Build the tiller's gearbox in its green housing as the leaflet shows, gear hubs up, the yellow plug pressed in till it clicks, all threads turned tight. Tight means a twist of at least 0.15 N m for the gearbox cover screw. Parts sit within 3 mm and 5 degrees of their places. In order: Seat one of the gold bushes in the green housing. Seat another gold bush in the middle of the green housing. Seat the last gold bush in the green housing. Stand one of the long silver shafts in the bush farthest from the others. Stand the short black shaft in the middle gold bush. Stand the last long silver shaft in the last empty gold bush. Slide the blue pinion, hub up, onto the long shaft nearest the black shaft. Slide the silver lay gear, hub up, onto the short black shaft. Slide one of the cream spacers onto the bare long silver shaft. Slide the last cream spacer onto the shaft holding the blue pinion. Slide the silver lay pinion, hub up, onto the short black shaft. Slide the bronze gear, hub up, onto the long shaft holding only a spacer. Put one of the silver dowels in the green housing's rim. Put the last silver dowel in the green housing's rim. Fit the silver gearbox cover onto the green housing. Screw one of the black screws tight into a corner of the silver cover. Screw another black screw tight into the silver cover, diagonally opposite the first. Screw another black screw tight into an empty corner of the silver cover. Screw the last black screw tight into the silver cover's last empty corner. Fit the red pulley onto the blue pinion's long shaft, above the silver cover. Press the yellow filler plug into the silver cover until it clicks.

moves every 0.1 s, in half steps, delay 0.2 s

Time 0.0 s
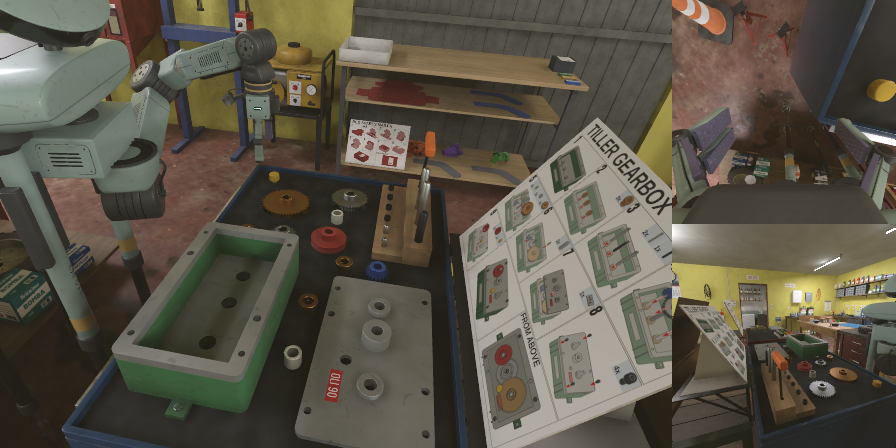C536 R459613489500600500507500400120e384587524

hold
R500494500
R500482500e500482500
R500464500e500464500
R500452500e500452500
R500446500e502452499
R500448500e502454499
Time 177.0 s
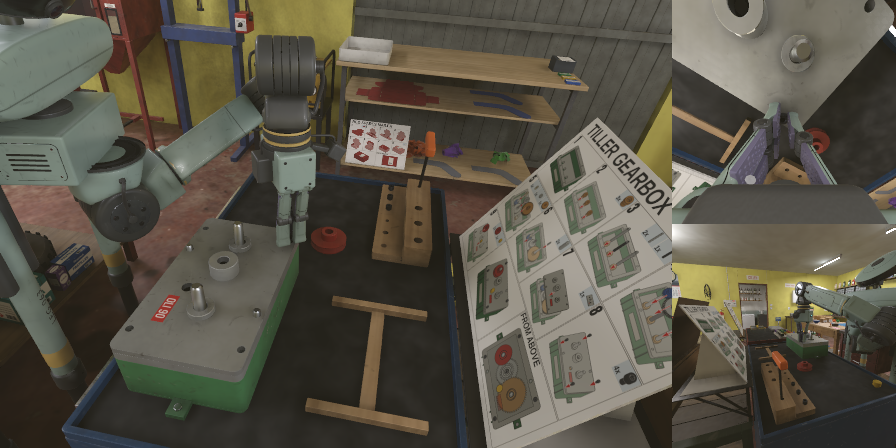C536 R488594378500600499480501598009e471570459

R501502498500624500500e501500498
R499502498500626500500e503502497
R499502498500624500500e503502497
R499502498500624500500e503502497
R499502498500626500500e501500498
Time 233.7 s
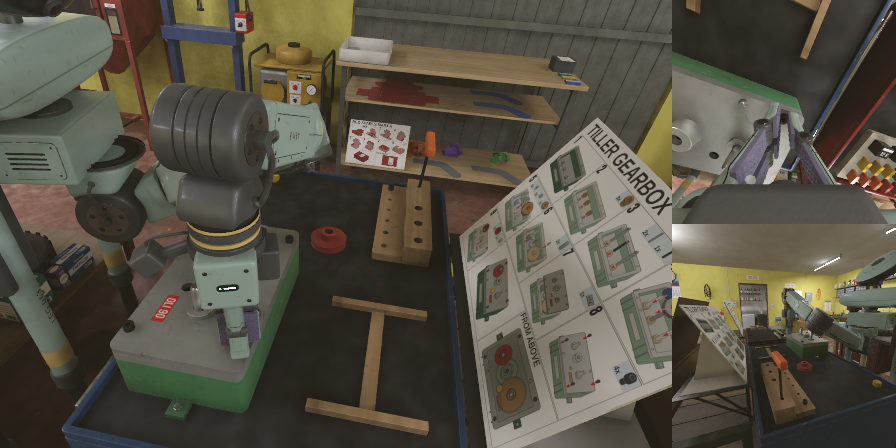C536 R479594325500600500498500400009e489569407

R500500500500624500500e501504498
R500500500500624500500e503506495
R500500500500616500500e501502498
R500500500499576498500
R500500500499528498500
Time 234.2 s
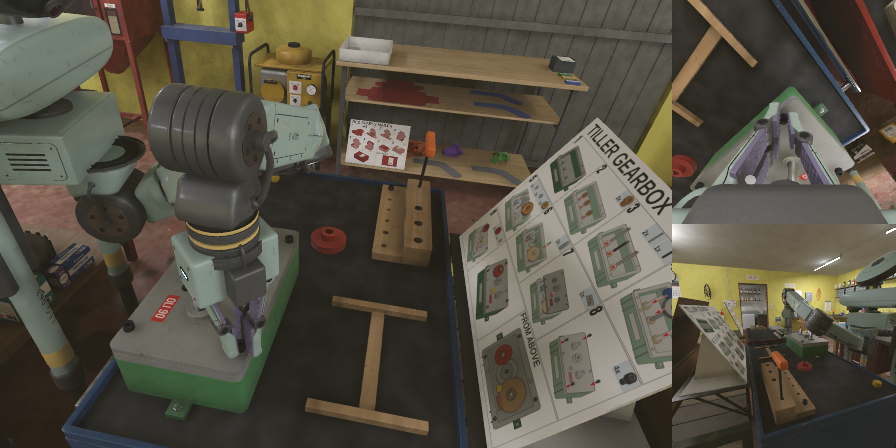C536 R479594325500600500409500459009e489569407

hold
R502500499500500500500
hold
R502500499500500500510
hold
hold
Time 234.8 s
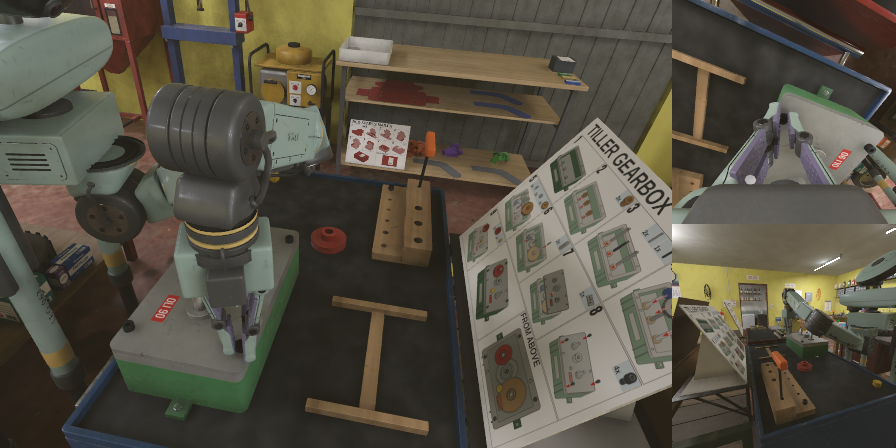C536 R479594326500600500402501480009e489570407

hold
R498500501500492500500
R498500501500450500500
R500500500500406500500
R502500499500380500500
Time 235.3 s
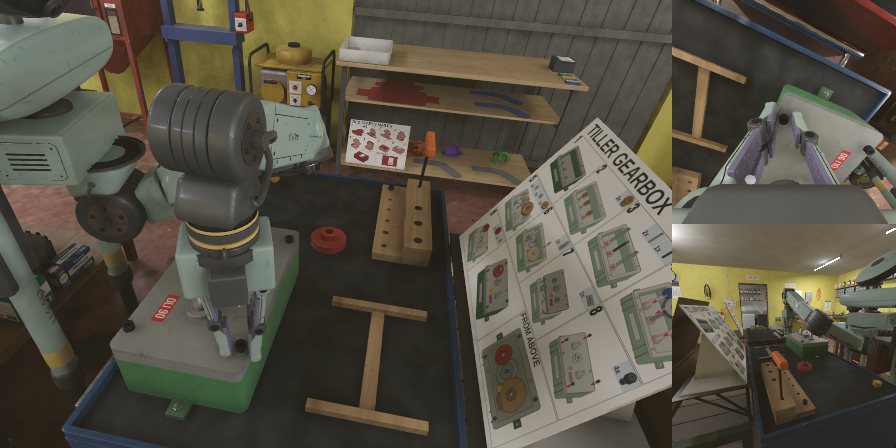C536 R479594325500600500403501475019e489570407

R502498499500378500500
R500498500500376500500e484472510
R500500500500376500500e495492505
R502500499500376500500e497496505
R502500499500376500500e499498502
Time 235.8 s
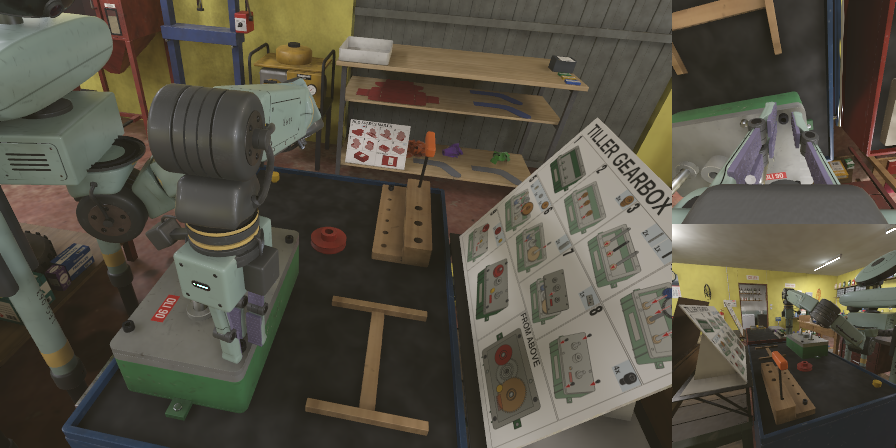C536 R479594325500600501476501403019e484560411

R500500500500376500500e502506501
R500500500498374501500e503504503
R500500500500378500500e501500504
R500500500500376500500e502502501
R500500500500376500500e502504501
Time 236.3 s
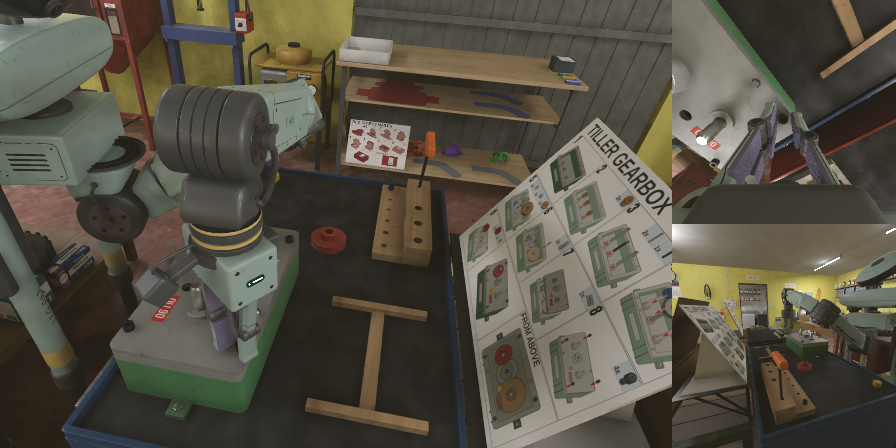C536 R479594325499600500577501436019e484560411

R501500502500376500500e499500504
R501500502500376500500e499500502
R500500500500378500500e502504499
R500500500500378500500e500498500
R500500500500378500500e498498501
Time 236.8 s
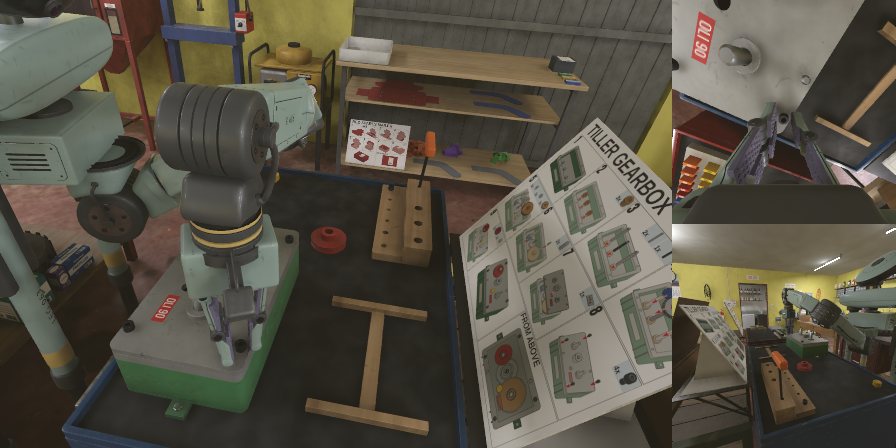C536 R479594326499600499591501541019e484560412

R498500501500374500500e500502500
R500500500500374500500e500500500
R500500500500374500500e500496500
R498500501500378500500e501502498
R498500501500376500500e496494501
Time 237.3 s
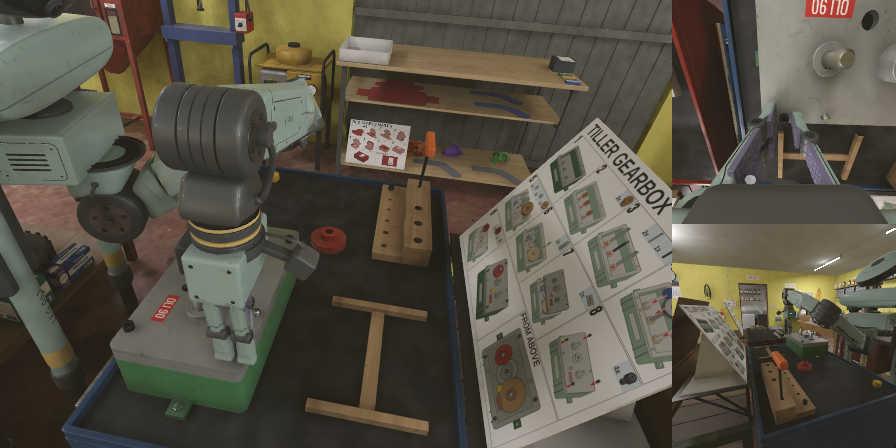C536 R479594326500600499504501600019e484561412

R500500500500386500481e498496499
R500498500500424500500
hold
hold
R502502499500500500500
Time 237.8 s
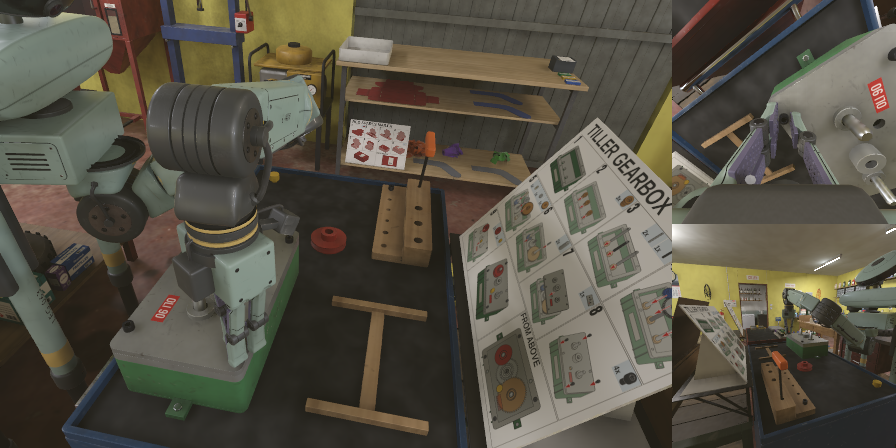C536 R479594326501600500425501566012e484560412

hold
R502502499500508500500
R502502499500550500500e516528492
R502502499500596500500
R502502499500618500500
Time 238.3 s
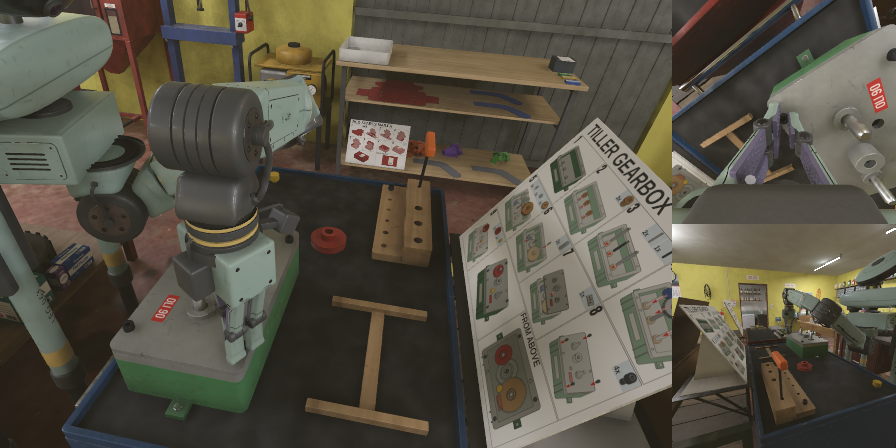C536 R479594326501600500429501570009e484559412

R502502499500624500500e517534487
R502502499500626500500e510522491
R502502499500626500500e504508499
R501502498500626500500e500502500
R501502498500622500500e500502500
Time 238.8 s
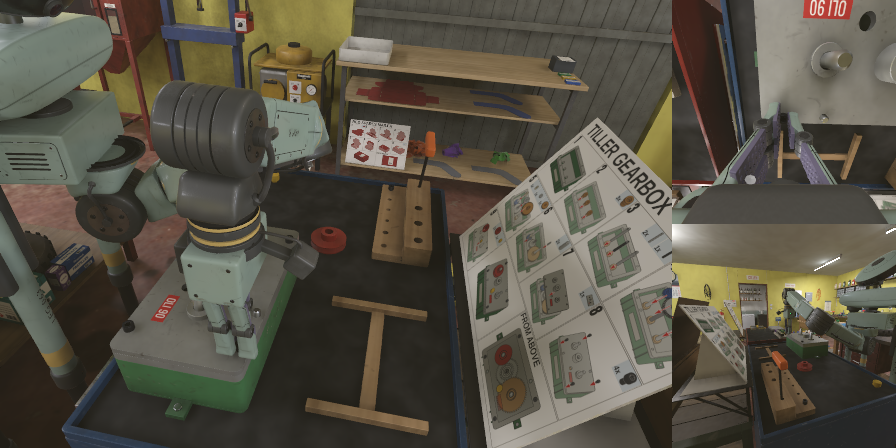C536 R479594326500600500527500596009e489568408

R501502498500624500500e500500500
R501502498500624500500e500500500
R499502498500624500500e500500500
R499502498500626500500e500500500
R499502498500626500500e503506495
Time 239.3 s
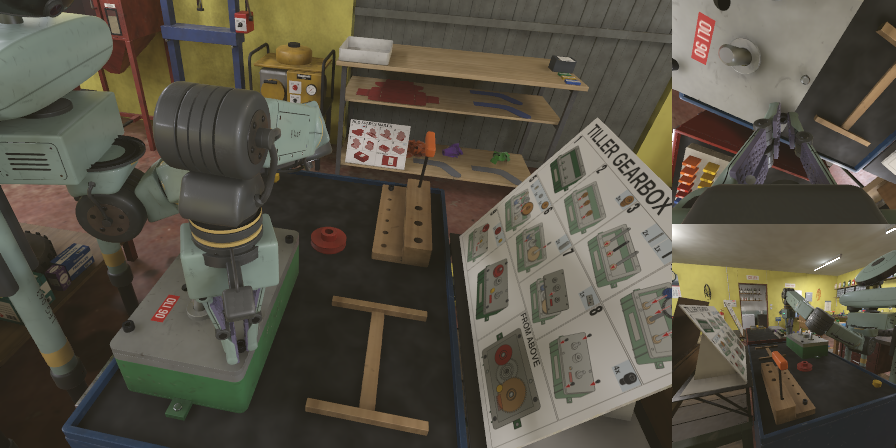C536 R479594326500600500600500508009e489569408

R499502498500624500500e501502498
R499502498500624500500e499498502
R499502498500626500500e499500498
R500502500500626500500e499500498
R500502500500626500500e500500500
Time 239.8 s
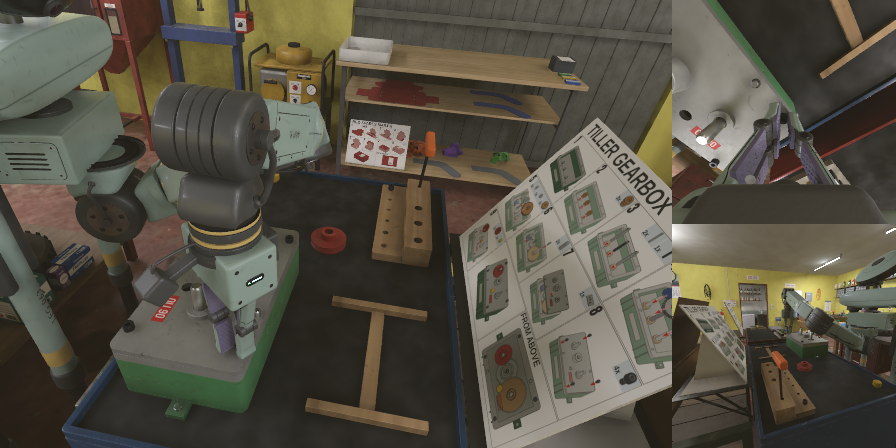C536 R479594325500600500560500420009e489568408

R500502500500624500500e500498500
R500502500500624500500e500498500
R500502500500626500500e503508497
R500502500500624500500e500502500
R500502500500624500500e503510497
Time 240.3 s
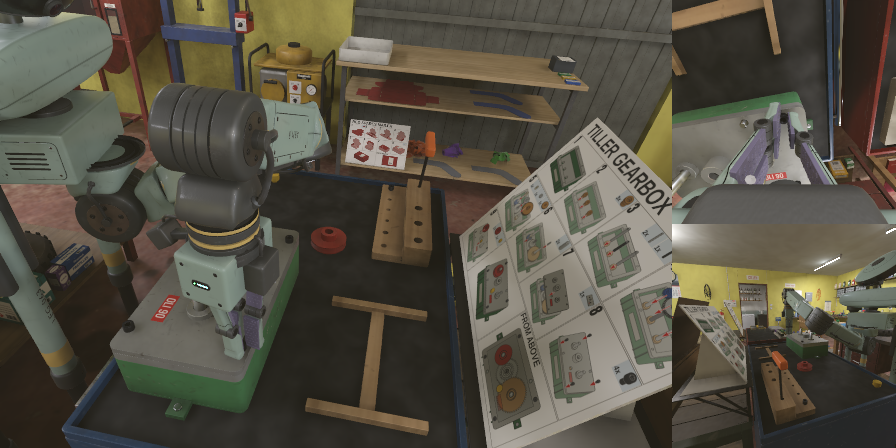C536 R479594325500600500444500417009e489569407

R500502500500616500500
R500502500500574500500
hold
R500502500500506500500
hold
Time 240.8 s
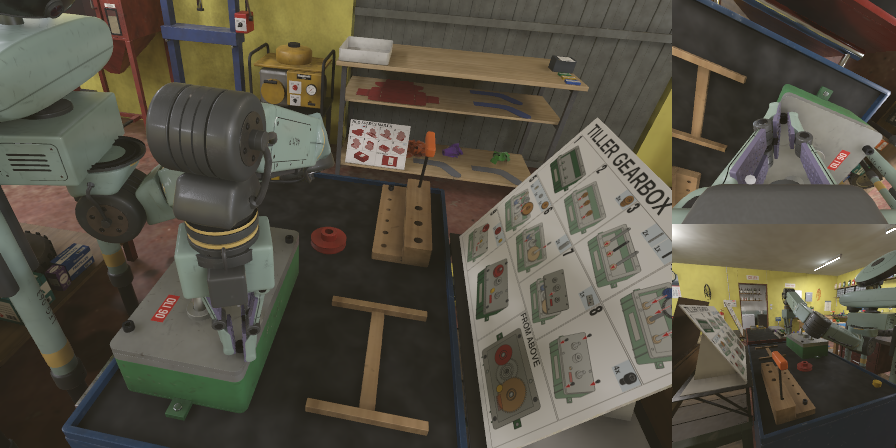C536 R479594326500600500402500480009e490573405

hold
R502502499500498500510
hold
hold
hold
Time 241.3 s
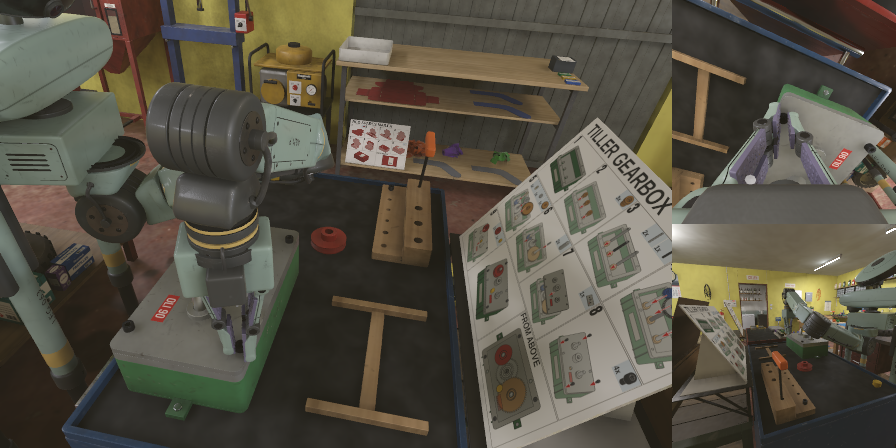C536 R479594326501600500402501480013e490573405

R498500501500492500500
R498500501500450500500
R500500500500404500500
R502498499500380500500
R500498500500376500500
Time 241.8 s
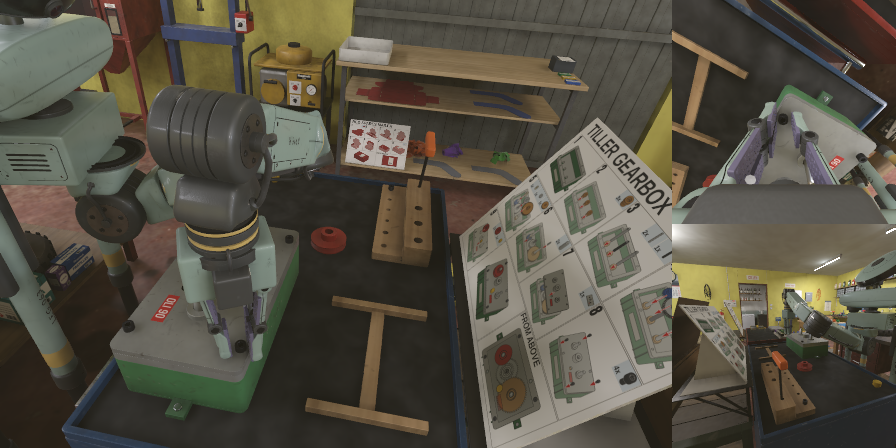C536 R479594325500600501409501458019e490571406

R500500500500378500500e473448522
R500500500500376500500e483468515
R502498499498376501500e493488506
R502500499498376501500e499500504
R502500499500374500500e501502502
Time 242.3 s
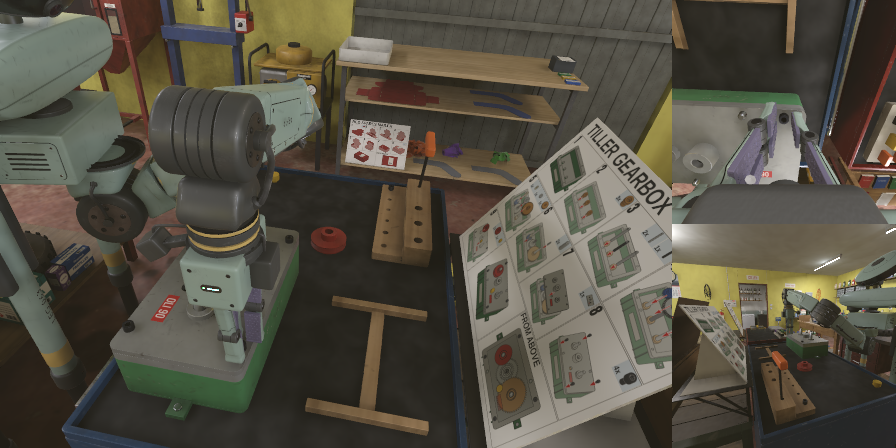C536 R479594325500600501508501400019e484560411

R500500500500378500500e504506499
R500500500500376500500e501500502
R500502500500374500500e501500502
R500500500500374500500e502504501
R500500500500376500500e501502502
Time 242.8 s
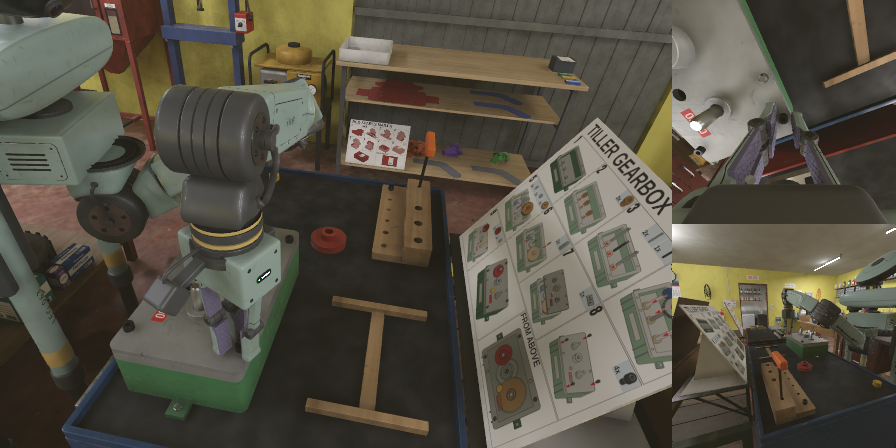C536 R479594325499600500593501464019e484560411

R501500502500376500500e499498502
R499500502500376500500e501502502
R500500500500376500500e502502499
R500500500500374500500e498498501
R500500500500374500500e500500500
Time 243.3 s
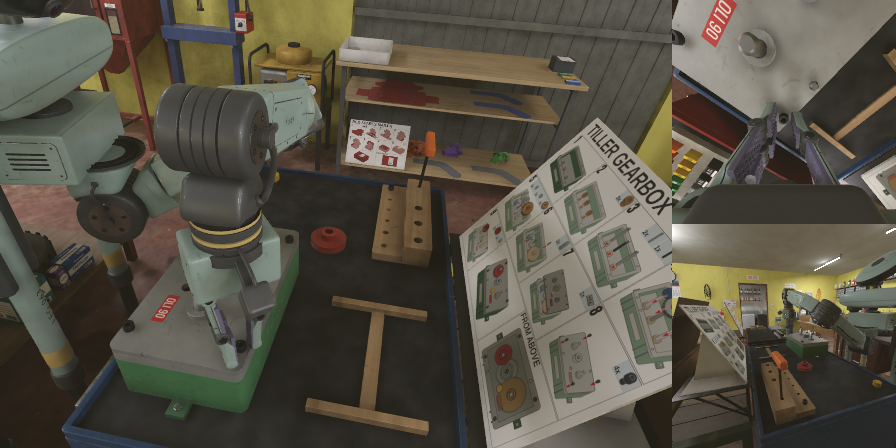C536 R479594326500600499574501568019e485561412

R498500501500374500500e502504499
R500500500500378500500e500498500
R500500500500378500500e499498498
R500500500500374500500e496494501
R498500501500386500481e496494501
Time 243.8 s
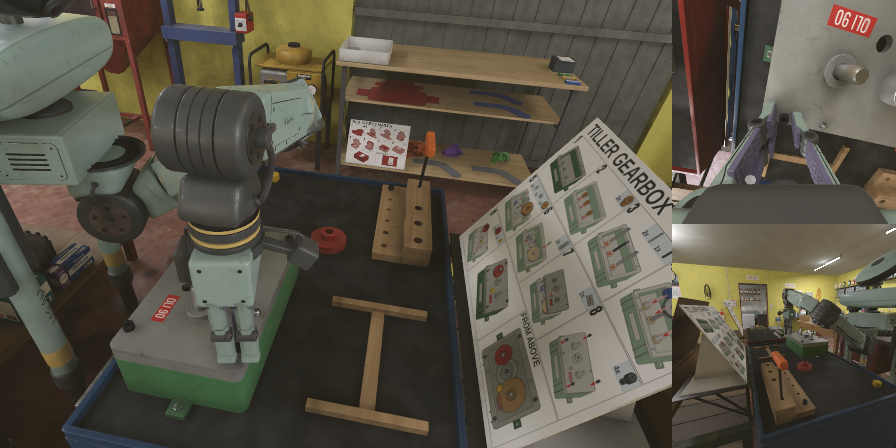C536 R479594326501600499481501598019e485561412

R500500500500424500500
R500500500500472500500
hold
hold
R502500499500500500500
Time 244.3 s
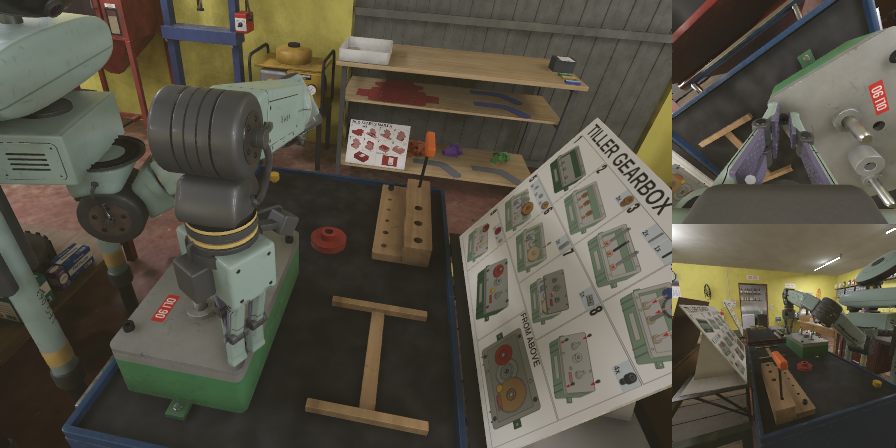C536 R479594326501600500425501566010e484559412

R502500499500508500500
R502500499500550500500
R502500499500596500500e525544485
R502500499500620500500
R502500499498626501500
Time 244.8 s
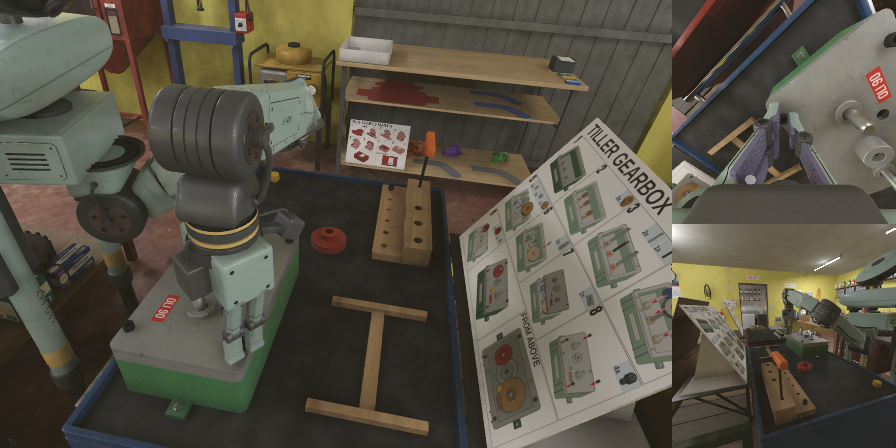C536 R479594326501600500441500581009e484560412

R502500499498626501500e511522493
R502502499500626500500e502506499
R501502498500624500500e501502502
R501502498500622500500e500500500
R501502498500622500500e500500500
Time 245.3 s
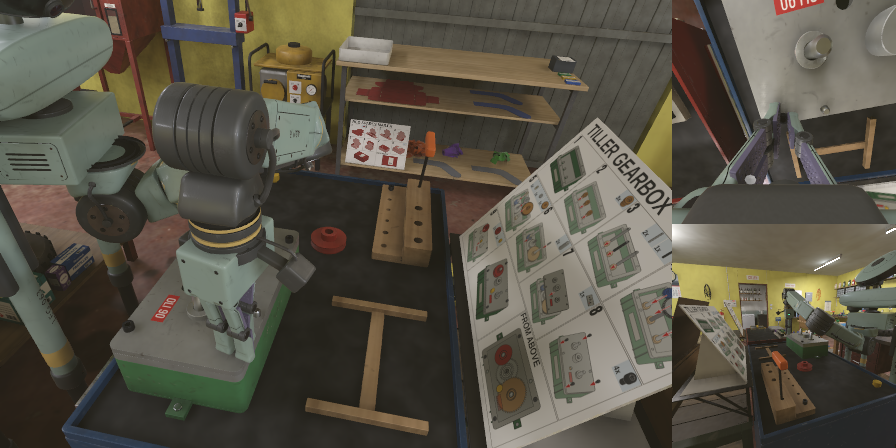C536 R479594326500600500548500588009e489569409

R499502498500622500500e501504498
R499502498500626500500e500500500
R499502498500626500500e502504499
R499502498500624500500e501502498
R499502498500624500500e499500498
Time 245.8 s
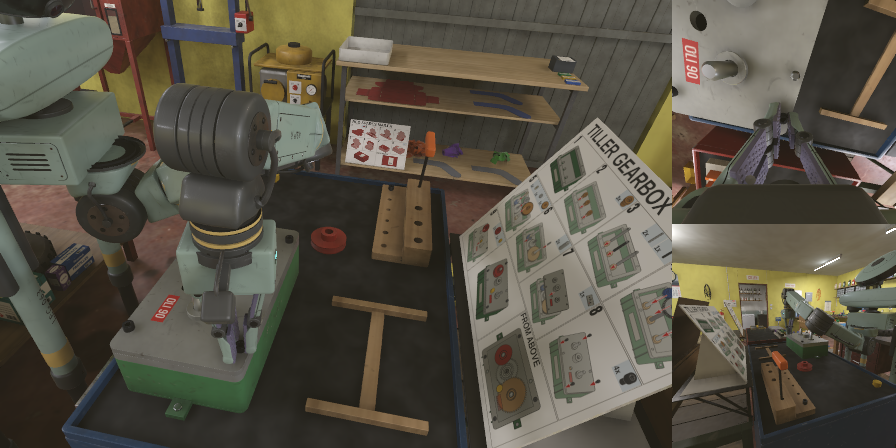C536 R479594326499600500600501496009e489569408

R499502498500626500500e499500498
R500502500500626500500e498496501
R500502500500626500500e500500500
R500502500500626500500e501504498
R500502500500622500500e501502498
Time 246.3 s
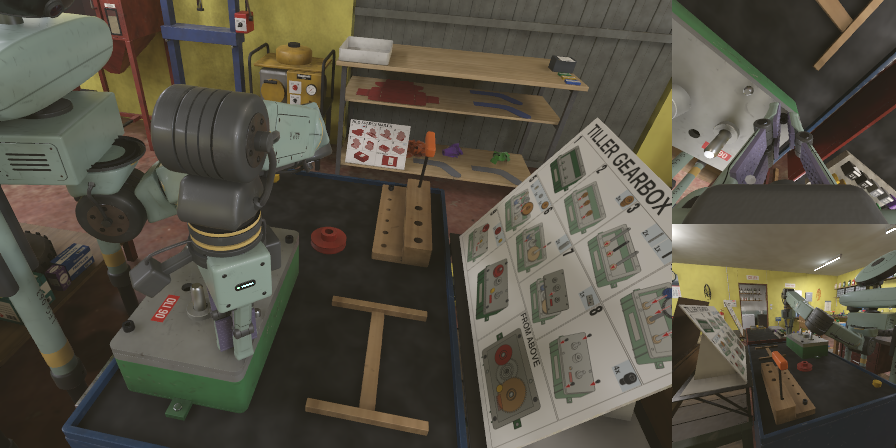C536 R479594325500600500540501409009e489569407

R500502500500622500500e500500500
R500502500500624500500e500498500
R500502500500626500500e499498502
R500502500500624500500e502506499
R500502500500618500500
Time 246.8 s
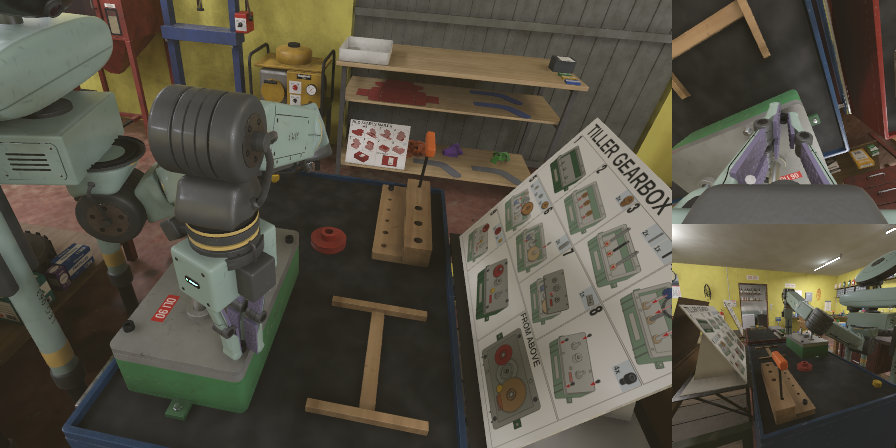C536 R479594325500600501436500423009e489569407

R500502500500574500500
R500502500500528500500
hold
hold
R502502499500500500510
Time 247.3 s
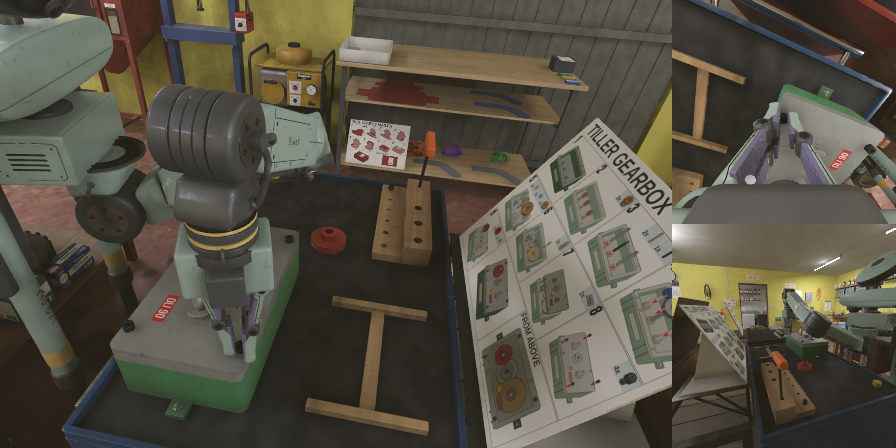C536 R479594326501600500402501480009e490572406

hold
hold
hold
R498500501500490500500
R500500500500450500500
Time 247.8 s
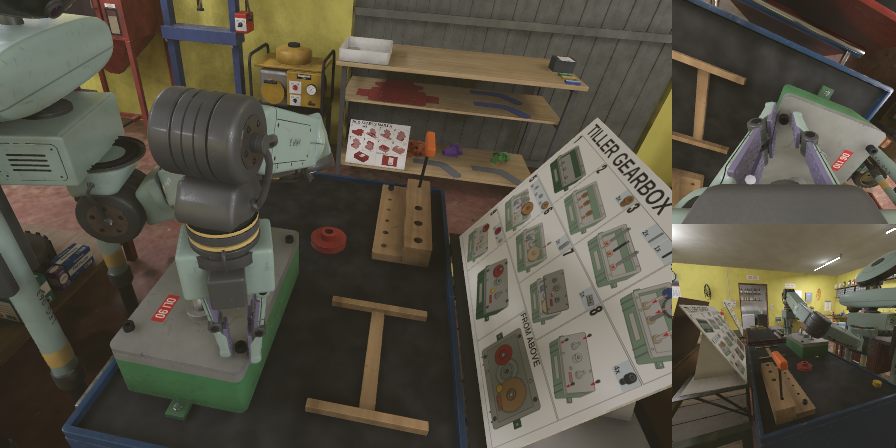C536 R479595325501600501402501480019e490572406

R500500500500406500500
R500498500500380500500
R500498500500376500500e473446524
R502500499500374500500e478458518
R500500500500374500500e487476512
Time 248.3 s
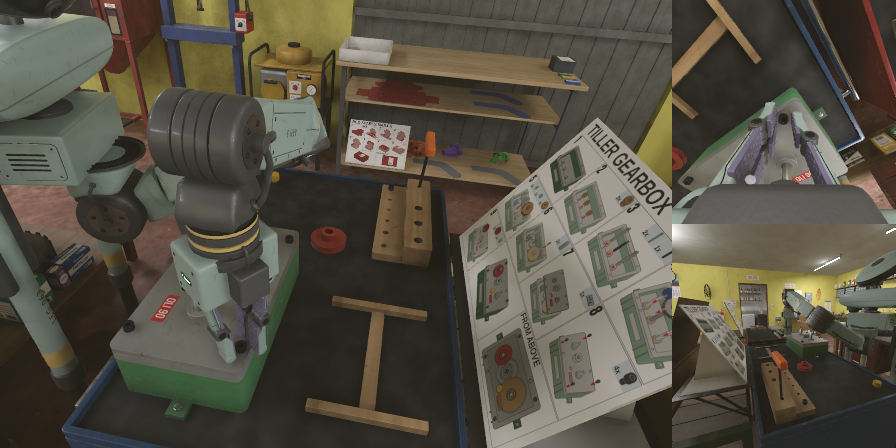C536 R479594325500600501436501423019e488566408

R500500500498376501500e497494505
R502500499500376500500e499498504
R500500500500378500500e499500502
R500500500500376500500e502504501
R500500500500376500500e502504501
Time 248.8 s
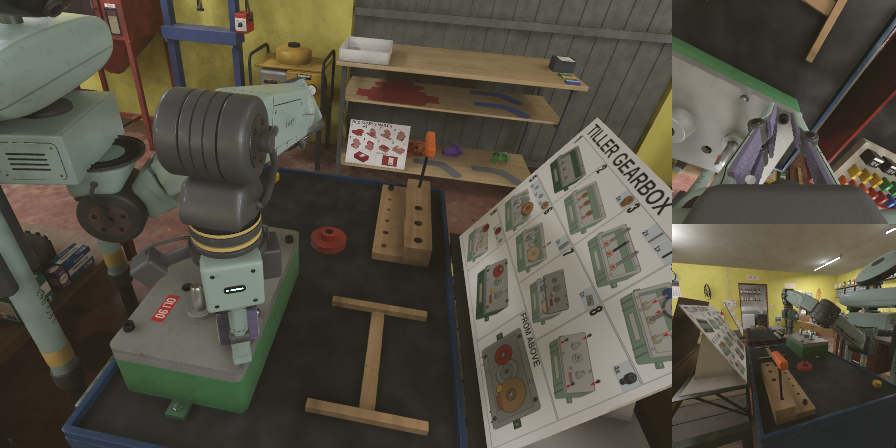C536 R479595325499600501551501414019e484560411

R500500500500376500500e499498504
R500500500500376500500e501502502
R501500502500376500500e502506501
R501500502500376500500e501500502
R500500500500376500500e499498502
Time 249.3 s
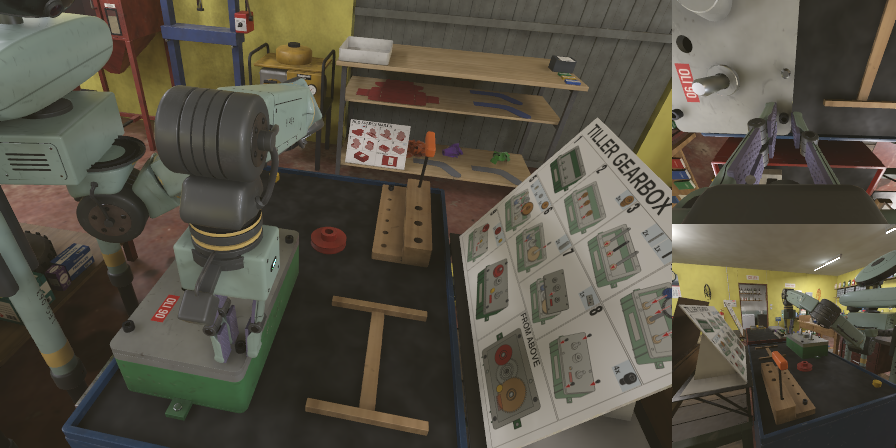C536 R479594325499600500600501497019e484560412

R500500500500378500500e502502499
R500500500500376500500e500502500
R500500500500376500500e498496501
R498500501500378500500e500500500
R500500500500376500500e501502498
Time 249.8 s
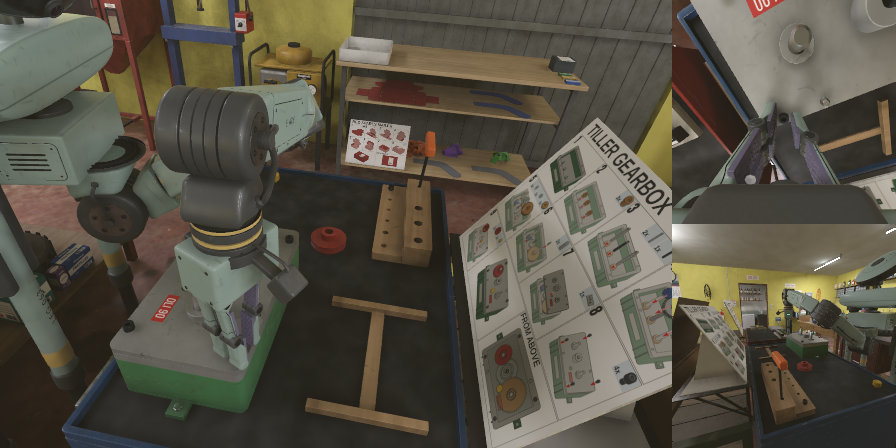C536 R479594325500600499547501588019e485561412

R500500500500376500500e499498498
R500500500500374500500e499500498
R498500501500386500481e494490502
R500500500500426500500
R500498500500470500500
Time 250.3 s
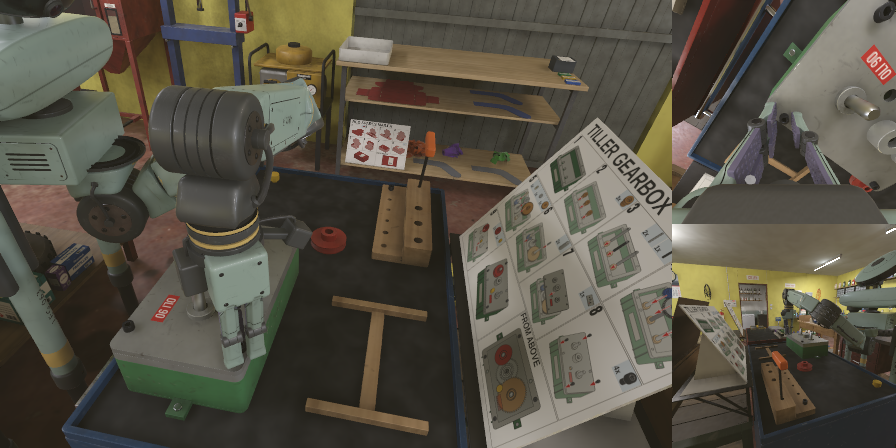C536 R479595326501600499442501581019e485560412

hold
hold
hold
R502500499500508500500
R502500499500550500500
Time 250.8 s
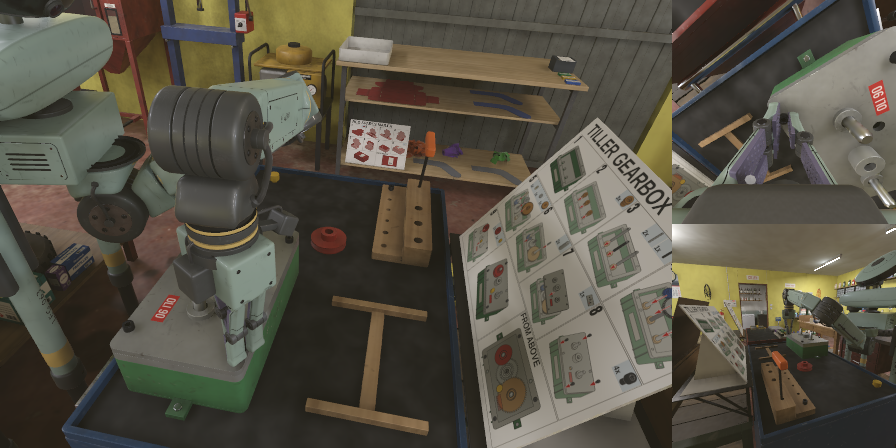C536 R479594326501600500425501566009e483558412

R502502499500596500500
R502502499500620500500e530554482
R502502499500624500500
R502502499500624500500e514528490
R502502499500626500500e505514497
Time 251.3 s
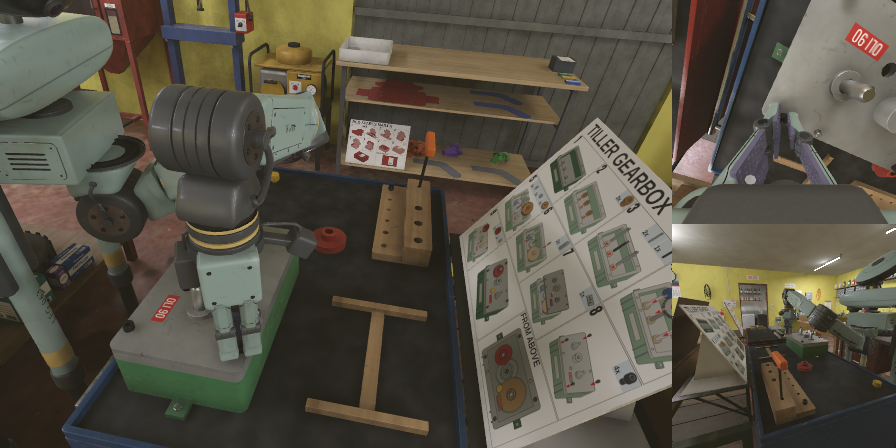C536 R479594326501600500482500598009e487565410

R501502498500624500500e502506499
R501502498500626500500e499498502
R501502498500624500500e502504499
R501502498500624500500e501502498
R499502498500622500500e501502498
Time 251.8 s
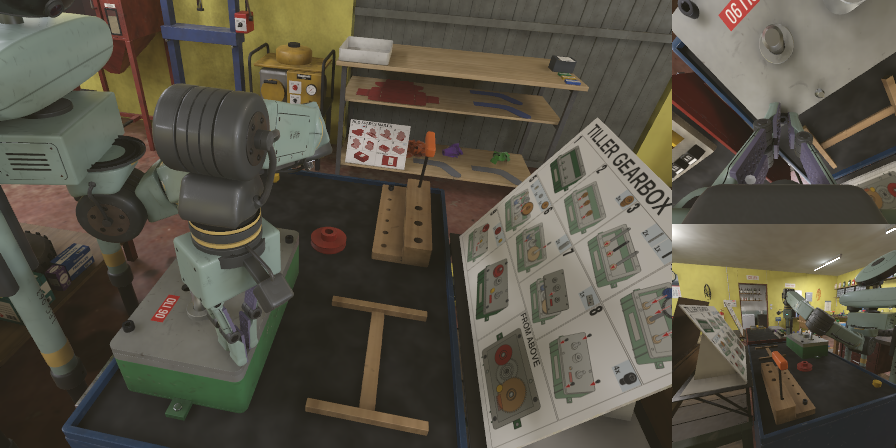C536 R479594326500600499581500559009e489569408

R499502498500624500500e501504498
R499502498500624500500e498498501
R499502498500626500500e499500498
R499502498500622500500e501502498
R499502498500622500500e498494501
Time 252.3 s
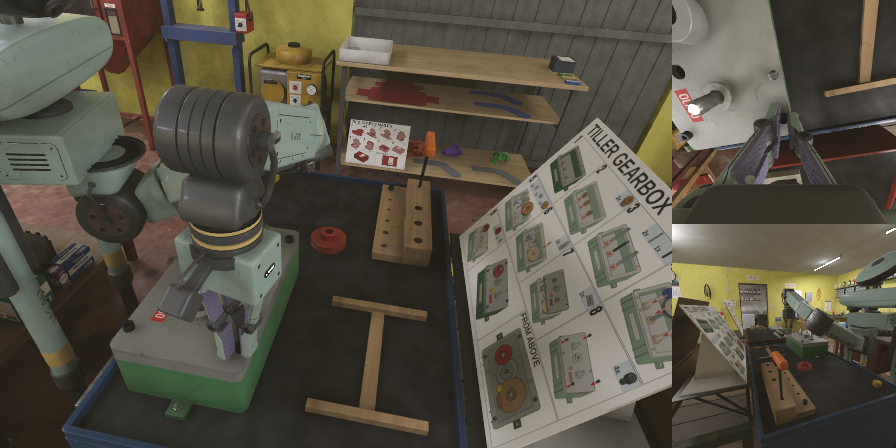C536 R479594325499600500588500453009e489569408

R500502500500626500500e499500498
R500502500500624500500e499502498
R500502500500626500500e501502498
R500502500500622500500e502502499
R500502500500622500500e499496502
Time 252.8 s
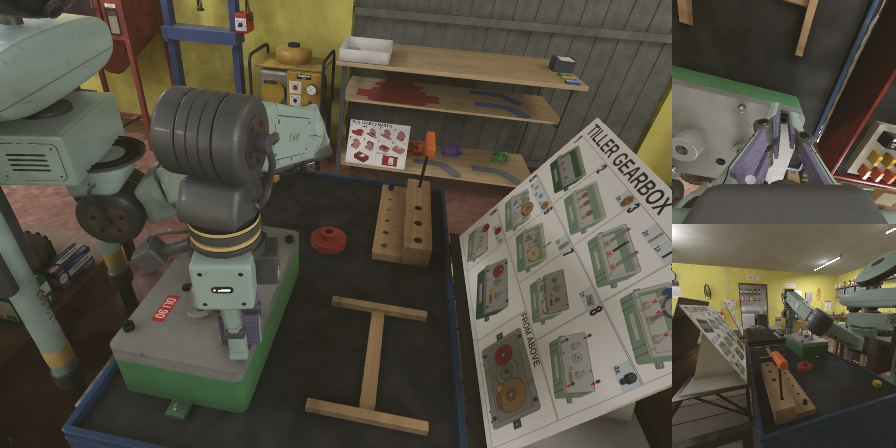C536 R479594325500600501496501400009e489569407

R500502500500622500500e500500500
R500502500500626500500e500502500
R502502499500620500510
R501502498500576500507
R501504498500530500500
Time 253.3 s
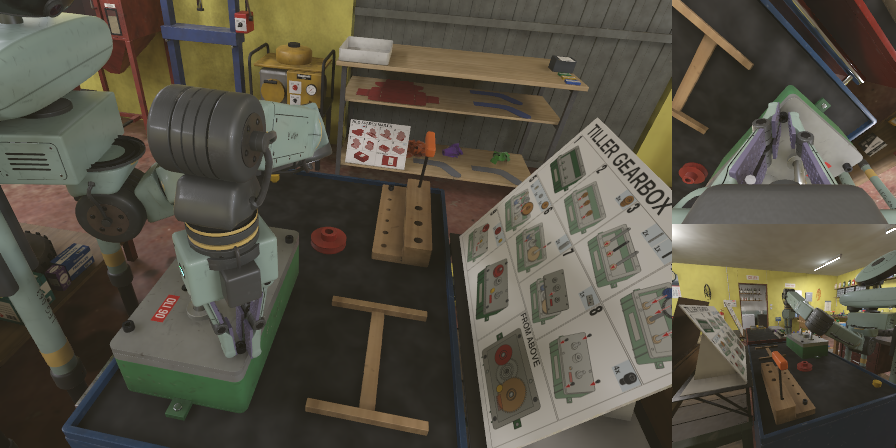C536 R479594326500600501406500467012e489570407

hold
hold
hold
hold
R501478502
R504456507500496500500
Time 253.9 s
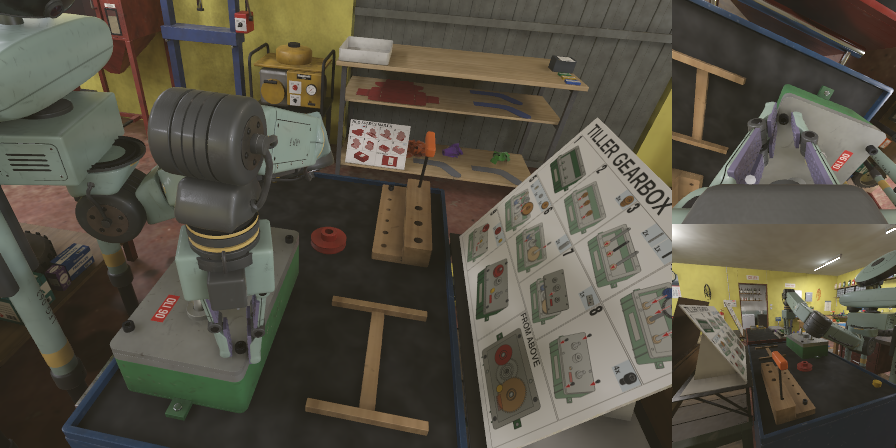C536 R479595325500600501402500480018e490572406

R511450528498484501500
R524458552498468501506e485468552
R539474579500452500500
R546490596500444500500
R550504603501438502500
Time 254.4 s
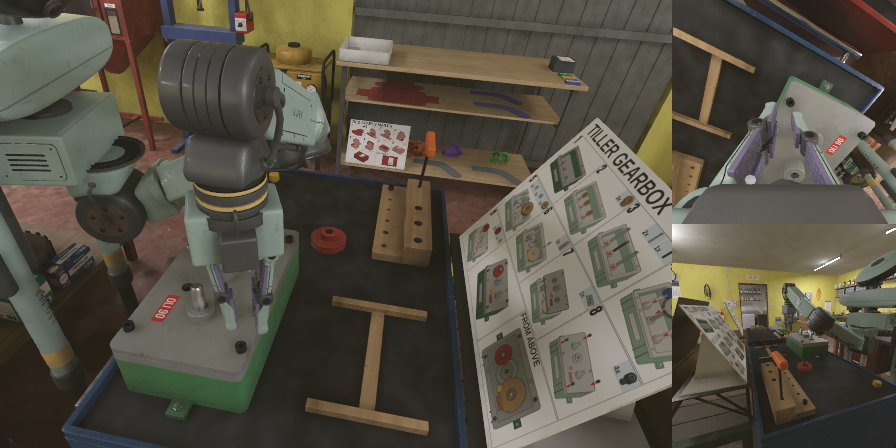C536 R481586331500600500405500469018e488567411

R549508601501436502500
R549508601502434499500
R549508601502436499500
R549508601502438499500
R550510603500438500500e457500582
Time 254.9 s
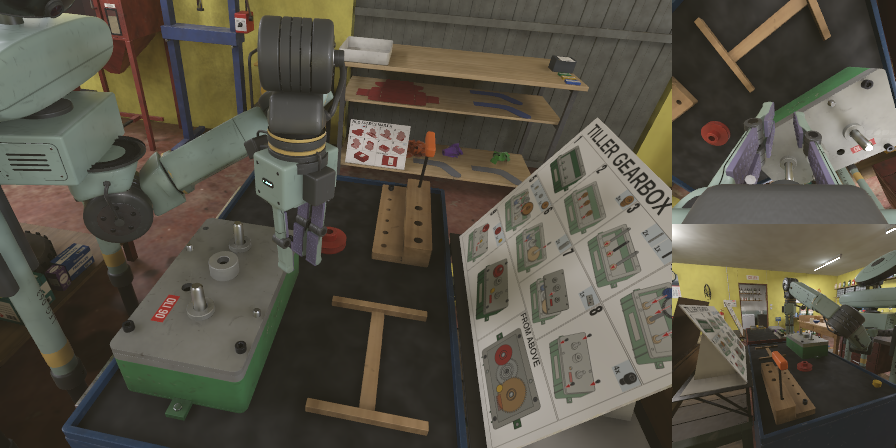C536 R494586357500600499436500423024e483567436

R549508601500438500500
R550508603502436499500
R550508603502438499500
R550510603500438500500
R549508601500438500500
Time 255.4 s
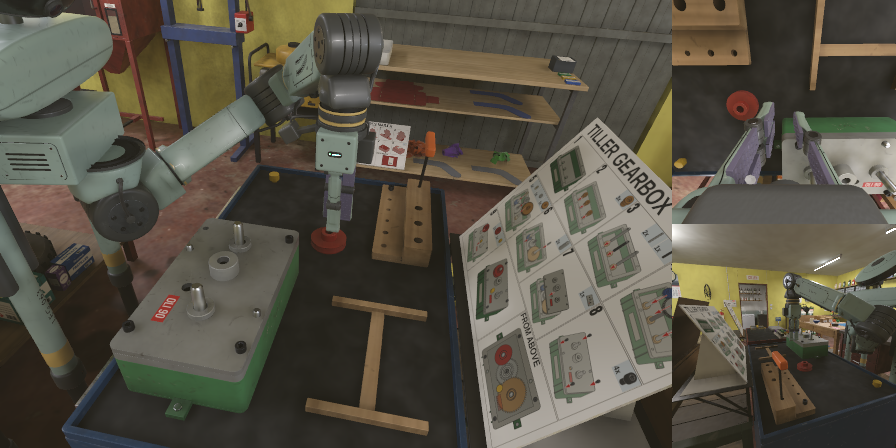C536 R507588383500600500488500401024e472567457

R550510603502436499500
R550508603502436499500
R550510603502436499500
R549508601500438500500
R550508603500438500500
